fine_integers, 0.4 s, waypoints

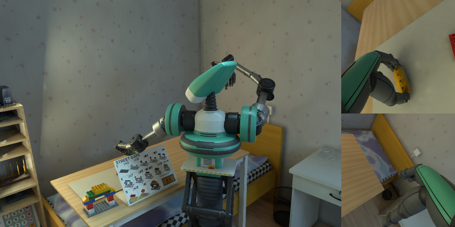R 528 -20 604, 0 0 -100, 100 0 0, 96, tips 15 -12 123, 21 106 124, 4 106 125, -13 107 122, -28 104 102. L 295 655 24, 1 -2 -100, -92 40 -2, 58, tips 15 -11 125, 24 -84 125, 6 -84 125, -10 -40 60, -21 -39 54. Base. Camera -1419 -273 971, 91 32 -27, 32 -95 -4
52843,-1973,60448,-22203,-22208,58,9600,1497,-1205,12306,2111,10565,12424,396,10633,12532,-1253,10668,12163,-2814,10436,10223,29549,65470,2439,17214,-26277,302,5763,1532,-1123,12484,2395,-8383,12548,643,-8389,12528,-959,-4028,5967,-2086,-3914,5394,0,0,0

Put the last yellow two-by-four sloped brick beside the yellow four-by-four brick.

52825,-1971,60454,-22202,-22207,56,9600,1492,-1200,12307,2113,10562,12425,393,10631,12533,-1256,10666,12164,-2816,10434,10224,29486,65533,4204,17212,-26275,304,4277,1626,-3709,11985,2295,-6983,12448,632,-6985,12227,-959,-4128,5667,-2086,-4014,5194,-3,-12,-1
